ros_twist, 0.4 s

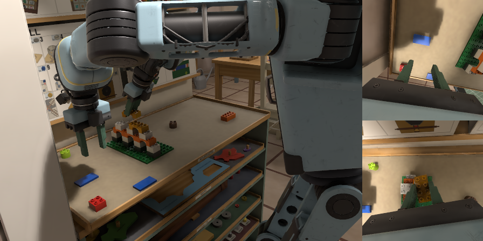R 569 -129 927, 46 -12 -88, -24 -97 1, 31. L 547 170 932, 0 0 -100, -44 -90 0, 47. Base. Camera 106 815 1305, 26 -89 -38, -96 -26 -5

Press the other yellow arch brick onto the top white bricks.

right_twist: {linear: {x: -0.015, y: 0.127, z: 0.020}, angular: {x: -0.02, y: -0.09, z: -0.49}}
right_gripper: {position: 0.000}
left_twist: {linear: {x: 0.000, y: 0.000, z: 0.000}, angular: {x: 0.00, y: 0.00, z: 0.00}}
left_gripper: {position: 0.047}
cmd_vel: {linear: {x: 0.000, y: 0.000}, angular: {z: 0.000}}
